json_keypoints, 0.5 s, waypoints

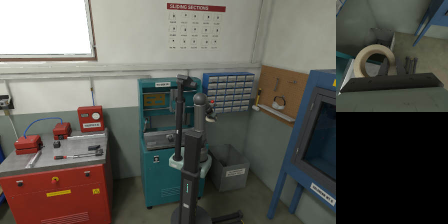R 446 -6 287, 55 -31 -78, -50 -87 -1, 20. Base. Camera -1295 -412 1061, 81 44 -38, 48 -88 2
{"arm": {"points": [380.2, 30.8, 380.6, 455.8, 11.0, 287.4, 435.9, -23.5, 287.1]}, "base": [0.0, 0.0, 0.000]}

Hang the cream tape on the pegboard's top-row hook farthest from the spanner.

{"arm": {"points": [379.7, 30.0, 380.9, 452.9, 6.0, 287.7, 437.8, -20.1, 287.5]}, "base": [96.3, -104.0, -0.147]}
